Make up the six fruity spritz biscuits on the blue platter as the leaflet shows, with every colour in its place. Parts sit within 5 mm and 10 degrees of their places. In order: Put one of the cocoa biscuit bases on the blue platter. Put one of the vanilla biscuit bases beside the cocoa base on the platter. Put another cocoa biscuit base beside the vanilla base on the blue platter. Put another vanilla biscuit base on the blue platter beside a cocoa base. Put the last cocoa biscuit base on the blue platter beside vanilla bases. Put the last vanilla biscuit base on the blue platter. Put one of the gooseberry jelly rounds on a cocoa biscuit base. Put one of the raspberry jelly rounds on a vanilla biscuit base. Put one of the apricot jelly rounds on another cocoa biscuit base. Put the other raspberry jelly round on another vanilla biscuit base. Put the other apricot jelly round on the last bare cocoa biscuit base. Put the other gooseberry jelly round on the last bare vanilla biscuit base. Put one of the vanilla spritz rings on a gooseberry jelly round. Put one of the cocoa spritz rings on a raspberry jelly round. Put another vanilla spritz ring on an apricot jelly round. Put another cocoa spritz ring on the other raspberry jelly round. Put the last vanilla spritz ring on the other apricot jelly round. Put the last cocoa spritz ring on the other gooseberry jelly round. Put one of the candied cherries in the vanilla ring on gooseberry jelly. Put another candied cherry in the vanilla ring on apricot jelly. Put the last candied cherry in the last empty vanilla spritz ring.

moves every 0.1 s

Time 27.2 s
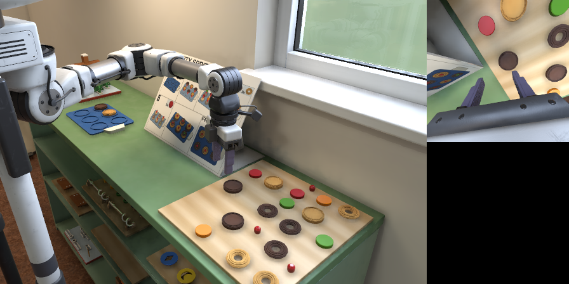C528 R505627449499600500539501408061e442572515

R528509481499504499500
R518508491
R508505497
hold
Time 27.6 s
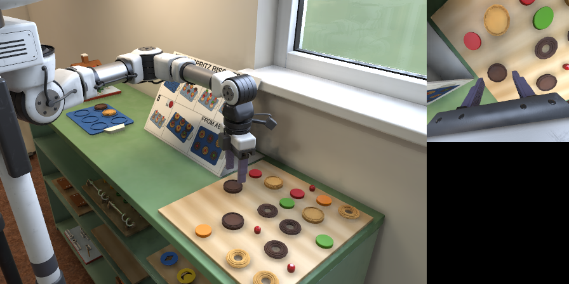C528 R511630445499600500537500407061e450573510

R500500501
hold
hold
R500500500
R499506500
